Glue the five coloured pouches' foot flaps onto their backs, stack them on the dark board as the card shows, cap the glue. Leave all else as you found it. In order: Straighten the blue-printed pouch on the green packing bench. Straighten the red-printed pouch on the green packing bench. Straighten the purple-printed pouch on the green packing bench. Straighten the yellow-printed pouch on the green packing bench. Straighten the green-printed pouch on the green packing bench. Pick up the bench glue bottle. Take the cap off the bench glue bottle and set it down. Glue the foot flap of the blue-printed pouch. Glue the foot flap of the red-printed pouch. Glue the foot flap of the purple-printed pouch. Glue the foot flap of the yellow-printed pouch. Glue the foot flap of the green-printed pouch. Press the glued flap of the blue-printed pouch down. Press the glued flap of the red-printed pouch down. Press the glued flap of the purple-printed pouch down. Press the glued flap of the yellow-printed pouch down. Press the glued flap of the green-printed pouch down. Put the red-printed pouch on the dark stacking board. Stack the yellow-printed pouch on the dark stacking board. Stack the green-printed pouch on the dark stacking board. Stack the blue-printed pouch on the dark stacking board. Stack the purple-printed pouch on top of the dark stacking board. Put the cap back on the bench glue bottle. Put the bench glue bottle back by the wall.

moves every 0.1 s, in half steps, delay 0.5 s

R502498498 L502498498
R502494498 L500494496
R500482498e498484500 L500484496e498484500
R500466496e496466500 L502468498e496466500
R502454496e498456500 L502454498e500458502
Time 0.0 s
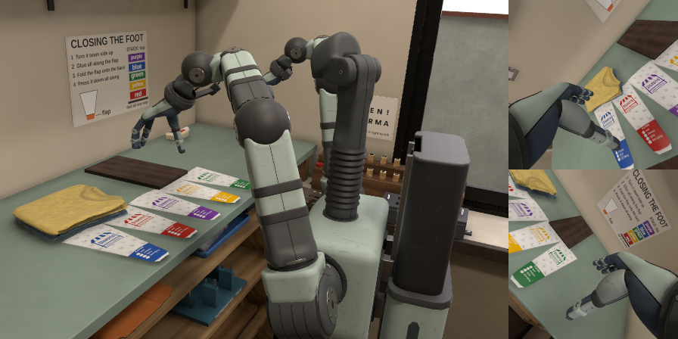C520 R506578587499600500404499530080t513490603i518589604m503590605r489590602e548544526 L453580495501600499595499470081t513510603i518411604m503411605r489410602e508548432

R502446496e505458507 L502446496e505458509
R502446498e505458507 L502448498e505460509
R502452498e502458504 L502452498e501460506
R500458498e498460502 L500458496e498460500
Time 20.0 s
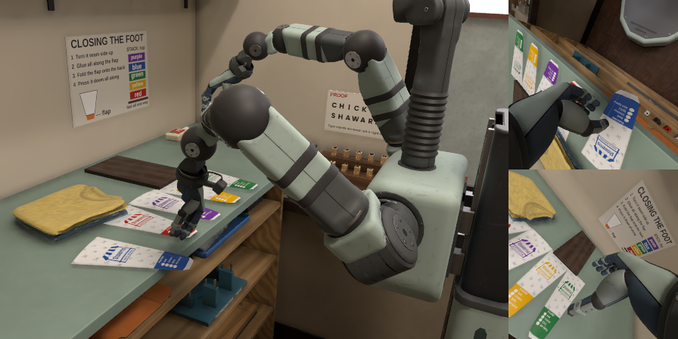C520 R479573560500600500409500541079t513494604i518586605m503586605r490586602e562526513 L467618469458582461473447419026t512480604i518442605m504441605r490441602e500540411

L474500494528490477500
L474500494528490477500
L478502494524490480500
L490502495
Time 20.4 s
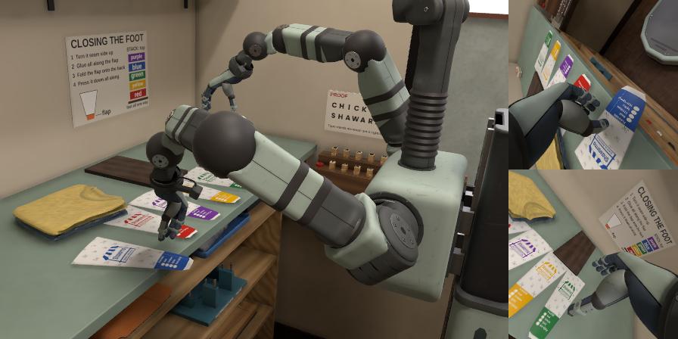C520 R479573561500600500409500541079t513494604i518586605m503586605r490586602e562526513 L461619468477594476472470409026t512480604i518442605m504441605r490441602e496547400

L500498500504498498500
L504496502
hold
hold
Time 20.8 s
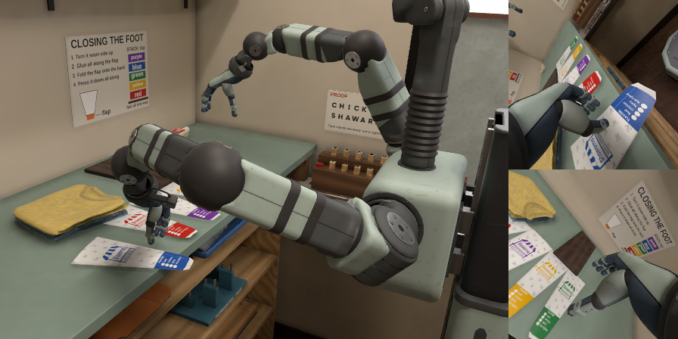C520 R479573560500600500409500541079t513494604i518586605m503586605r490586602e562526513 L456619467496600496476495403026t512480604i518442605m504441605r490441602e493556393

L500510496500490500500
L499518492500478500500e498522480
L497522488500472500500
L497522488500472500500
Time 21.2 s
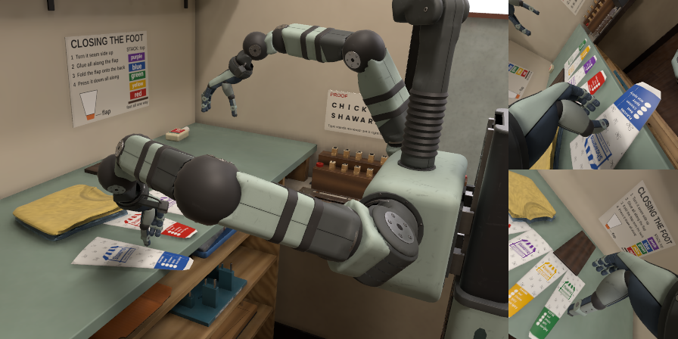C520 R479573560500600500409500541079t513494604i518586605m503586605r490586602e562525513 L454620467500600502479502402026t512480604i518442605m504441605r490441602e492559391

L497522490500472500500
L499520492500474500500
L501520494500484500500
L500518498500496500500
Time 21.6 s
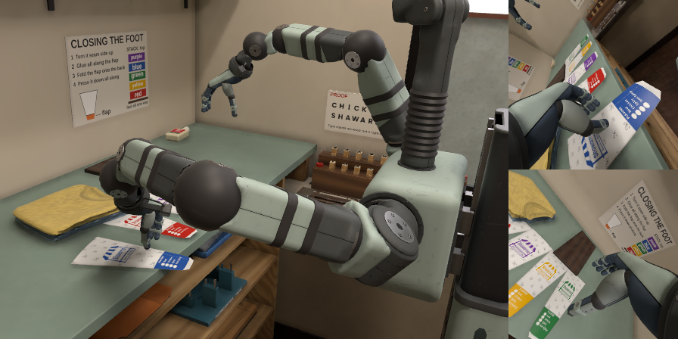C520 R479573560500600500409500541079t513494604i518586605m503586605r490586602e562526513 L454622466500600502487502401026t512480604i518442605m504441605r490441602e492561389

L495510508500508500500
L491508513498518500500
L487510515500522500500
L487508515500524500500
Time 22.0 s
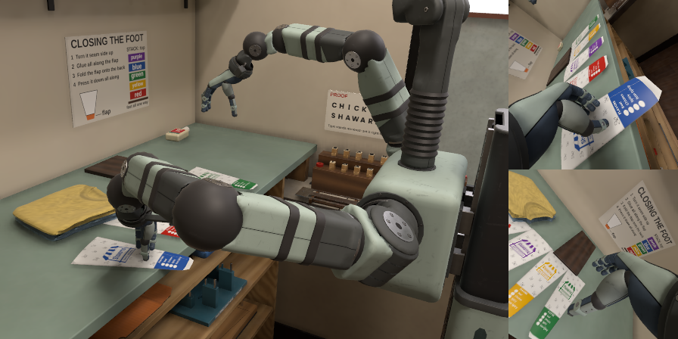C520 R479573560500600500409500541079t513494604i518586605m503586605r490586602e562526513 L453627463500600502507502400026t512480604i518442605m504441605r490441602e493564384

L487508513500524500500t497498500
L487508515500524500500t496497500
L487508515500522500500
L487508515500522500500t495497500
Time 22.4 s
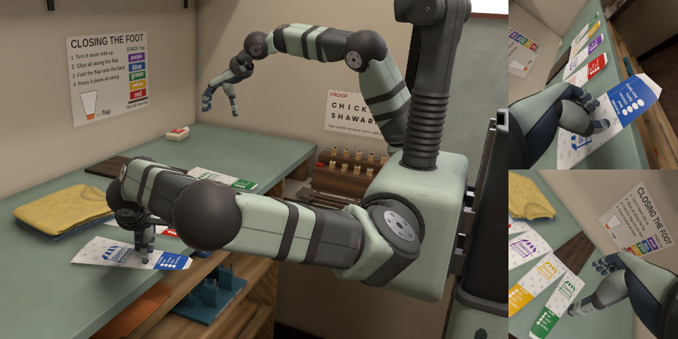C520 R479573560499600500409499541079t513494604i518586605m503586605r490586602e562526513 L452628464500600502504502400028t514481604i518442605m504441605r490441602e492565386

L493502509
L498490502t495497500
L500464498502494500500
L502440500502488500500t500500499
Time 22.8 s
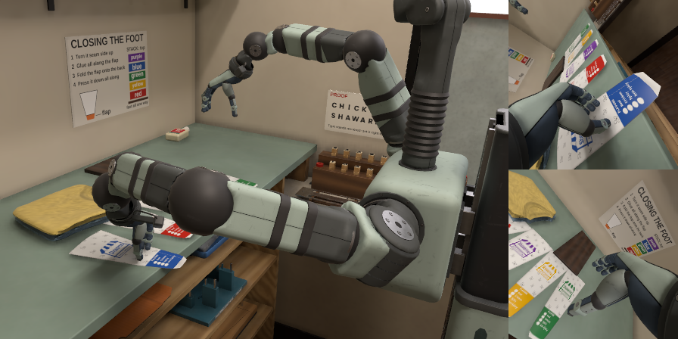C520 R479573560500600500409500541079t513494604i518586605m503586605r490586602e562526513 L449628467500600501487501401028t515482605i518441605m504441605r490441602e489563394

L506454501t502502500
Lt503502500
L502498500500498500500
hold
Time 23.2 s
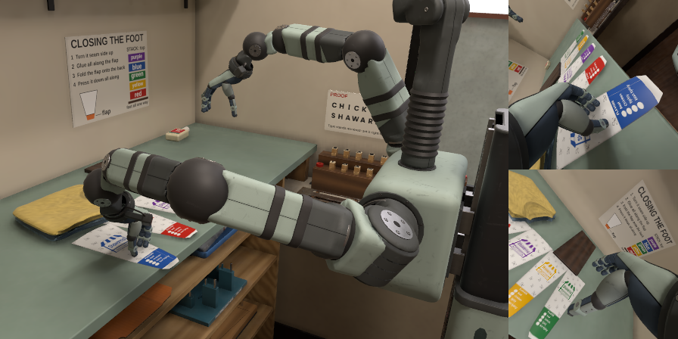C520 R479573561500600500409500541079t513494604i518586605m503586605r490586602e562526513 L447628469501600501477501403025t511479605i518441605m504441605r490441602e488563399

L502498500
B500499500
B500491500
B500476500
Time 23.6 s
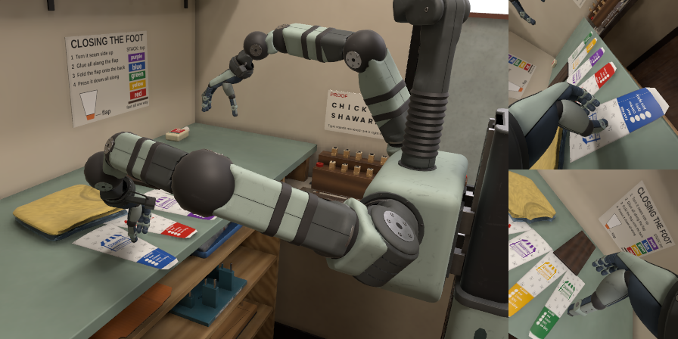C520 R479573560499600500409499541079t513494604i518586605m503586605r490586602e562525513 L447620469501600502483502402026t512480604i518441605m504441605r490441602e490559398

B500461500
B501452500
B501450499
B500455500
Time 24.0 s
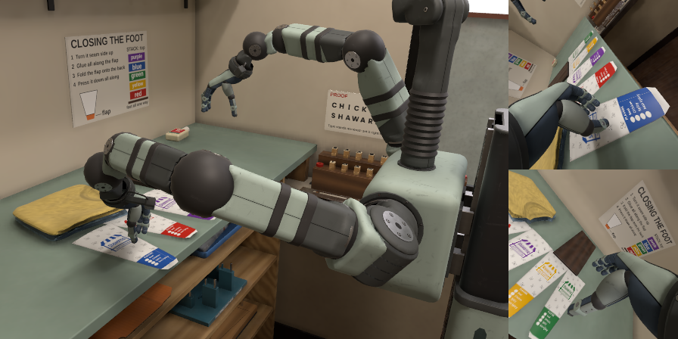C520 R479573560500600500409500541079t513494604i518586605m503586605r490586602e562525513 L447620469501600502484502401026t513480604i518441605m504441605r490441602e490559398

B500467500
B500483500
hold
hold
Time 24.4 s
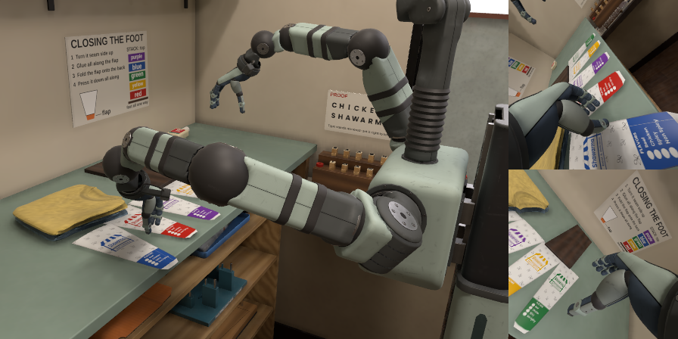C520 R485573574500600500409500541079t513494604i518586605m503586605r490586602e568525527 L453620483501600502483502401026t513480604i518441605m504441605r490441602e496559411

hold
hold
hold
hold
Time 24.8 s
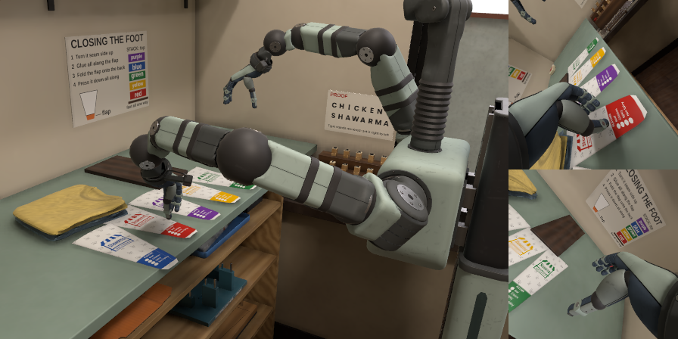C520 R492573589499600499409500541079t513494604i518586605m503586605r490586602e574525540 L459619497501600501483501401026t513480604i518441605m504441605r490441602e502559425

hold
hold
L494500503500484500500i500499500r500499500
L483500508500468500500t500501500m500499500
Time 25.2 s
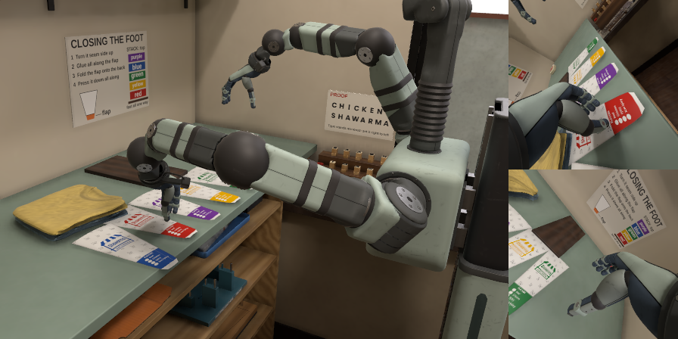C520 R491573587500600500409500541079t513494604i518586605m503586605r490586602e574526540 L458620496501600502483502401026t513480604i518441605m504441605r490441602e502559424

L481500508502462500500
L481500508502462502500
L481500508502462502500
L481500508500462500500t500501500i500499500m500499500r500499500
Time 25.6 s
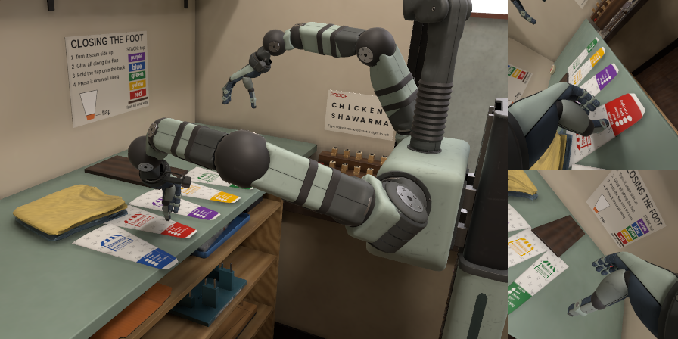C520 R491573587500600500409500541079t513494604i518586605m503586605r490586602e574526540 L459620496501600502483502401026t513480604i518441605m504441605r490441602e502559424

L481500508500462500500
L481500510500462502500
L481500510502462502500
L481500508502464500500t500501500
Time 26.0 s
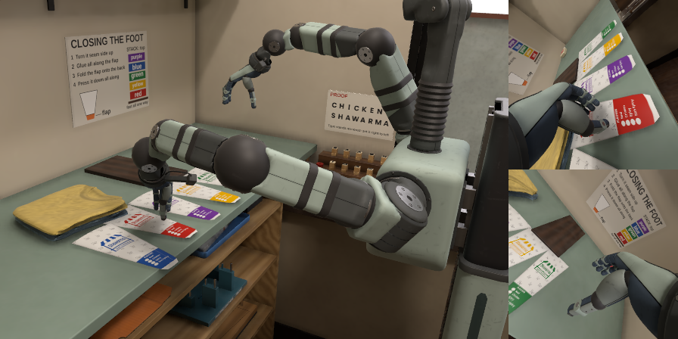C520 R491573587500600500409500541079t513494604i518586605m503586605r490586602e574526540 L454620498500600502509502400028t513481604i518441605m504440605r490440602e502561422

L481500508502464500500
L481500508500462502500i500499500m500499500r500499500
L481500510500462502500e494502526
L481498510500462500500t500501500e491506531
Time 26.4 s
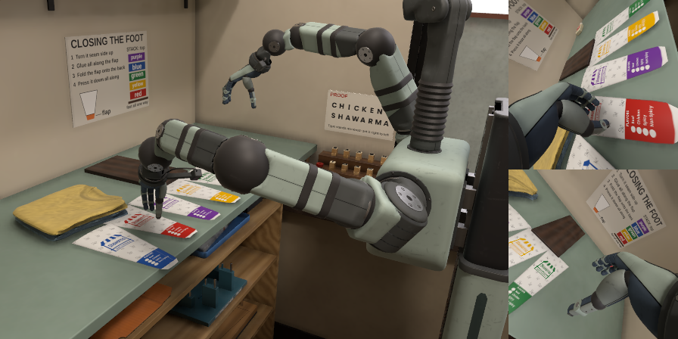C520 R491573587500600500409500541079t513494604i518586605m503586605r490586602e574526540 L449621500499600502538502407029t513481604i518440605m504440605r490439602e502561423

L479500508502462500500e493502533
L481502510502464502500e494498538
L481510510500468502500e494504538
L481520510500476502500
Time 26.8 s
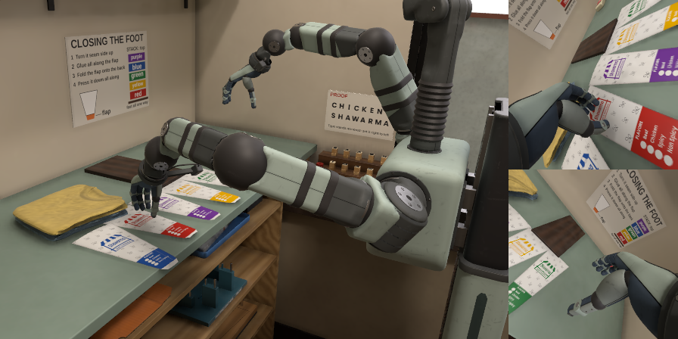C520 R491573587500600500409500541079t513494604i518586605m503586605r490586602e574526540 L445621502498600503562503421030t512482604i518439605m503439605r490439602e501560426

L481528508502486504500
L483530508503496506500
L489524505509500515500m500499500
L496510504512500523500t500502500i500498500m500498500r500498500
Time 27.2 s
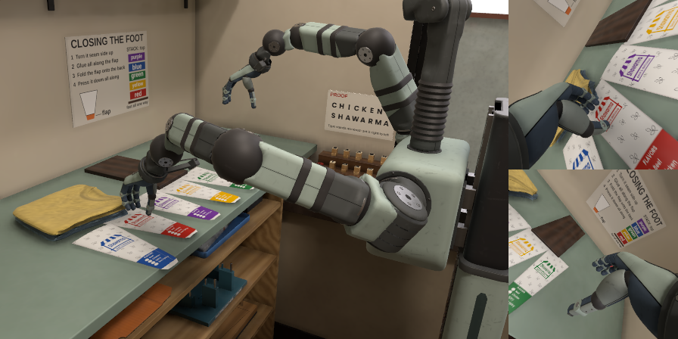C520 R491573587500600500409500541079t513494604i518586605m503586605r490586602e574525540 L440622504497600503581504442032t512483604i518439605m503439605r490438602e500560432

L500506500t501502500i500497500m500496500r500497500
Li500498500m500498500r500498500
L500510500498500498500t501504500i500496500m500496500r500496500
L500510500496500496500t501502500i500498500m500498500r500498500
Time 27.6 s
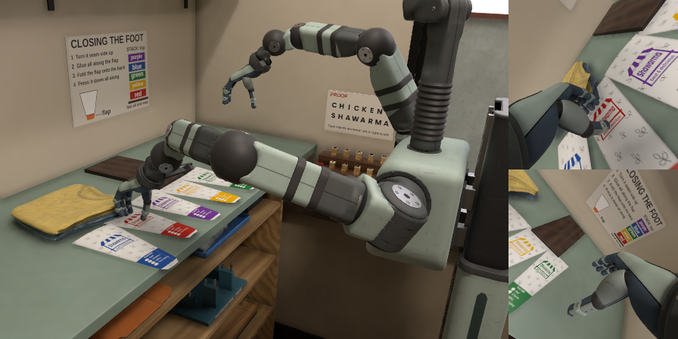C520 R491573587500600500409500541079t513494604i518586605m503586605r490586602e574526540 L435627506494600504587507452032t512483604i518439605m503439605r490438602e498564437

Lt501506500i500495500m500495500r500495500
L502510498498502498500t501504501i500498500m500497500r500499500
L504510498498502496500t501507501i500495500m500495500r500496500
Lt501506501i500498500m500499500r500499500
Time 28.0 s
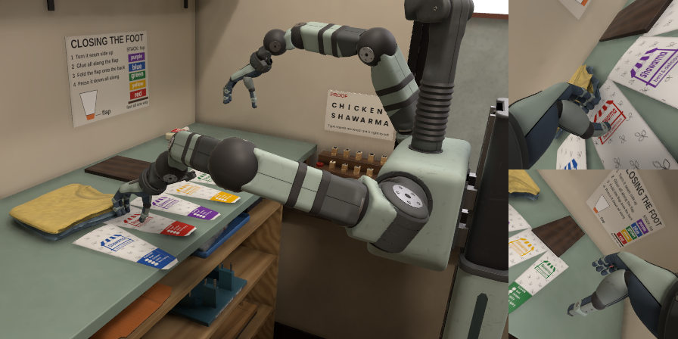C520 R491573587499600500409499541079t513494604i518586605m503586605r490586602e574526540 L434627507484598509586518453037t512486604i518436605m503436605r490436602e498565433

L504510498496500498500t502511500i500496500m500496500r500496500
L504510498496500498500t502509500i500499500m500499500r500499500
Lt502514500i500495500m500496500r500496500
L506508497498500498500t502511500i500498500m500499500r500500499
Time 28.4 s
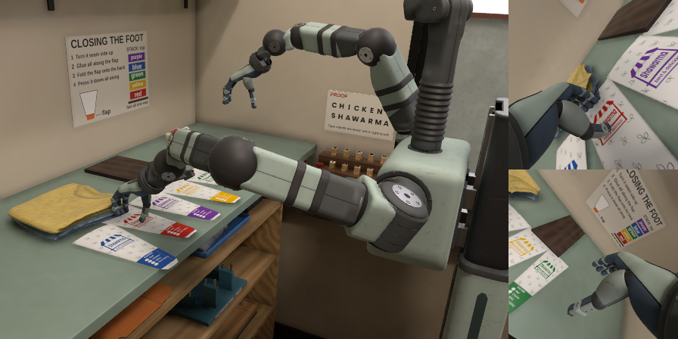C520 R491573587500600500409500541079t513494604i518586605m503586605r490586602e574526540 L434628507486599508587516452042t512487604i518433605m503432605r489432602e498565435

L506510497498500496500t502516499i500495500m500496500r500497500
Lt502513499i500498500m500499500r500499500
L504510496498502498500t501515498i500495500m500497500r500496500
Lt501514498r500497500
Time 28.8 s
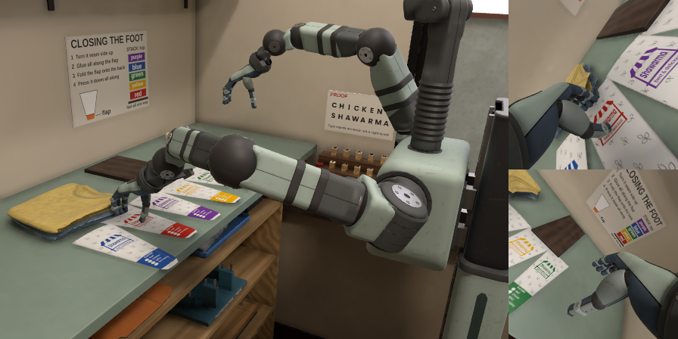C520 R491573587500600500409500541079t513494604i518586605m503586605r490586602e574526540 L434628507488599507587513452046t512488604i518430605m503429605r489429602e498564436

L504510496498500498500t501515498i500492499m500494500r500494500
Lt500516497i499489499m500492500r500492500
L504508496498500500500t500515497i499489499m500492500r500492500
L504506496i500491499
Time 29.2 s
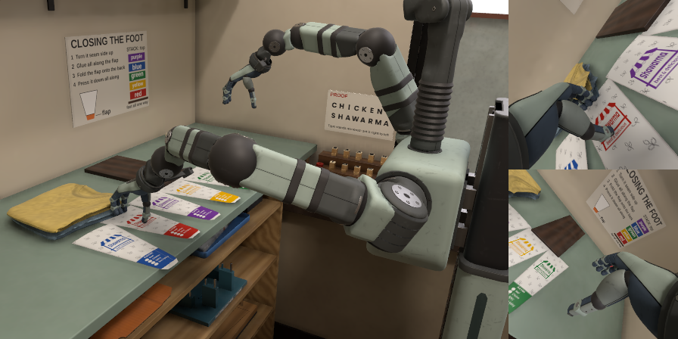C520 R491573587500600500409500541079t513494604i518586605m503586605r490586602e574526540 L434628507490599506587512452056t513495604i518427606m503426605r489427602e498564436

L506496497498500498500t500505498i500495499
L508484497497500494500t500501500i500499500
L508474497495500491500t499494502i500503501
L508472499495502491500t499490504i500505501
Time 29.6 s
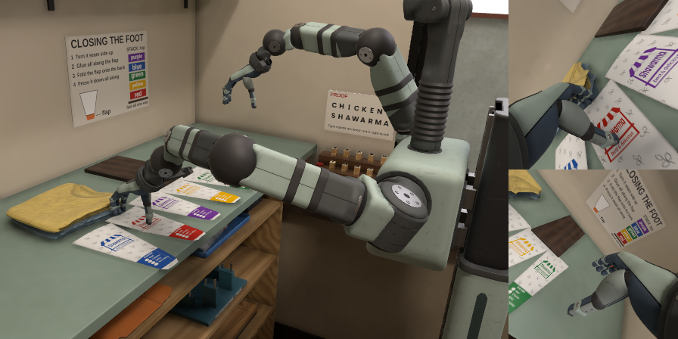C520 R491573587500600500409500541079t513494604i518586605m503586605r490586602e574526540 L434628507491599505587510452076t514508603i518419605m503421605r489420602e498564437

L506482499t499491503
Lt500494502
hold
hold
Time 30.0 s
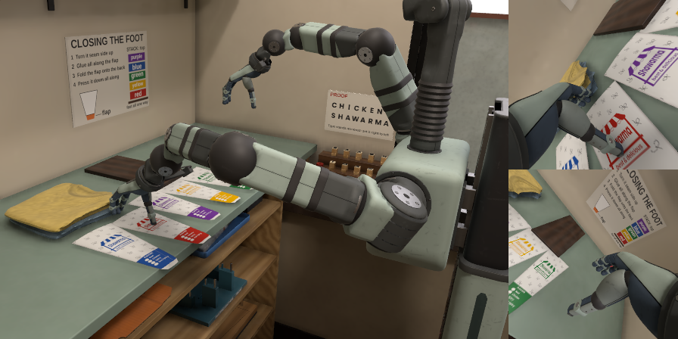C520 R491573587500600500409500541079t513494604i518586605m503586605r490586602e574526540 L435627506494600504588507452081t514517601i517410604m503416605r489416602e498563437

L513500495
L521500490500502500500t500498500i500502500m500502500r500502500
L525500486500510500500t500497501i500502501m500501500
L527498488500522500500t500495501i500504501m500502500r500504500
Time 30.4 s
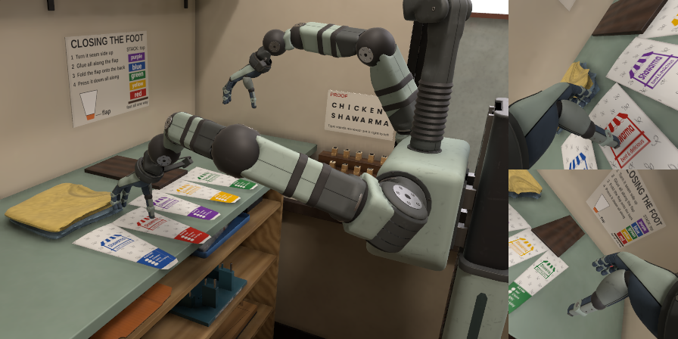C520 R491573587500600500409500541079t513494604i518586605m503586605r490586602e574526540 L436624506498600501587502451079t513508604i517416605m503416605r489416602e499561439

L525496490500530500500t500498500i500503500m500503500r500502500
L523494492500534500500t499498499i500503499m500505500r500504500
L523494492500538500500t499499499i500502499m500505500r500504500
L523494492500538500500t500497499i500504500m500505500r500505500e500510476
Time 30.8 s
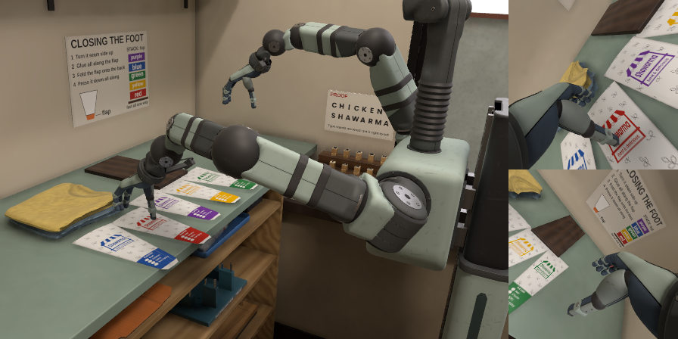C520 R491573587500600500409500541079t513494604i518586605m503586605r490586602e574526540 L438624505498600501587502451077t513506605i517416605m503416605r489416602e499561437

L523494492498538500500t500496500i500506500m500505500r500505500e500510480
L525496492498536500500t500495500i500506500m500505500r500505500
L525494494500536500500t500494500i500505500m500505500r500505500
L523494492500536500500i500505500m500505500r500505500
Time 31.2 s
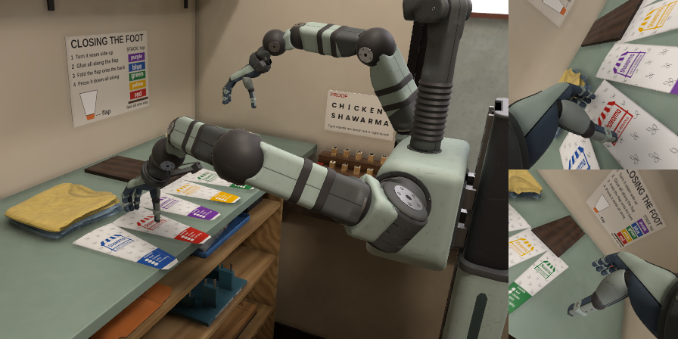C520 R491573587500600500409500541079t513494604i518586605m503586605r490586602e574526540 L443623503498600502575503434069t513502605i517420606m503420605r489419602e500560429

L523494492500538500500t500495500i500505500m500505500r500505500
L523494492500538498500t500495500i500505500m500505500r500505500
L523492494500536498500t500495500i500505500m500505500r500504500
L523492494500536500500t500495500i500505500m500505500r500505500
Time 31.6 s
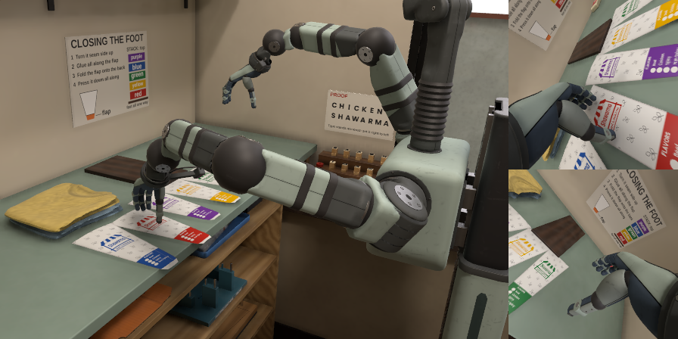C520 R491573587500600500409500541079t513494604i518586605m503586605r490586602e574525540 L448623501499600501554502416059t513498604i517426605m503426605r489426602e501562424

L523494494500536500500t500496500i500505500m500504500r500505500
L525494492500536500500t500496500i500505500m500505500r500505500
L525494492498536500500t500496500i500504500m500504500r500504500
L523494494500534500500t500496500m500503500r500503500
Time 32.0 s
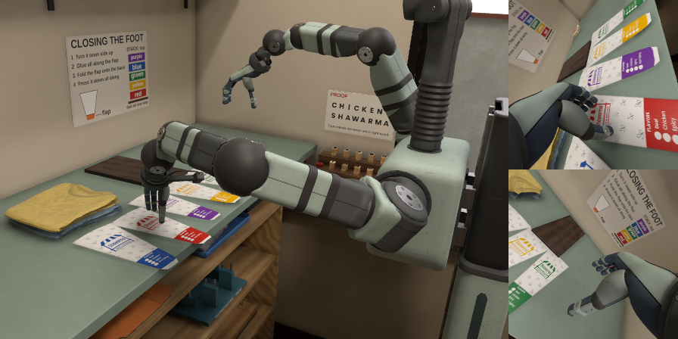C520 R491573587500600500409500541079t513494604i518586605m503586605r490586602e574525540 L452622499499600502528502404047t513492604i517432605m503432605r489432602e502561422

L514496497500522500500t500496500
Lt500499500
Lt500495499i500504499m500502499
Lt500498500i501500500m500501500
